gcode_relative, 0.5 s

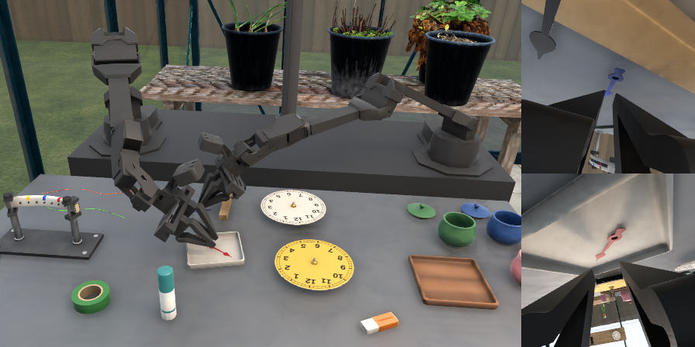R 538 -139 856, 4 78 -62, -100 5 1, 21. L 387 -189 843, 23 -68 -70, 95 32 0, 8. Camera 1266 -5 1387, -89 -5 -46, -7 100 3

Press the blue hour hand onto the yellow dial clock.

T1 G91 G1 X-18.0 Y-46.4 Z30.2 A-7.9 B1.7 C-2.8 S28.5
T2 G91 G1 X-0.5 Y0.3 Z-8.0 A0.2 B0.2 C0.1 S8.0
